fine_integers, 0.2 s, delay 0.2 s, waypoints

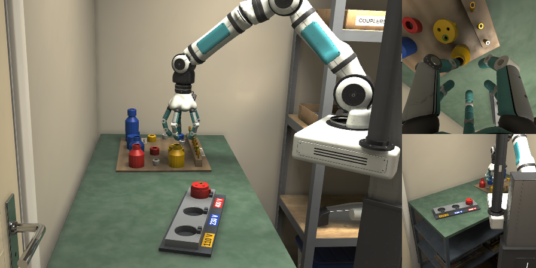R 618 130 144, -1 3 -100, -73 68 3, 68, tips 0 -42 146, 40 -13 146, 25 34 146, -24 34 146, -39 -12 146. Base. Camera -265 1391 581, 51 -81 -27, -84 -55 4
61756,13037,14361,-12571,28780,467,6801,0,-4205,14593,4012,-1259,14648,2475,3424,14635,-2412,3402,14608,-3932,-1246,14621,0,0,0

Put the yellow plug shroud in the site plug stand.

68548,6843,10789,-12403,28632,1361,6755,0,-4196,14583,4030,-1254,14644,2413,3382,14621,-2414,3422,14606,-3959,-1288,14615,-34,19,2
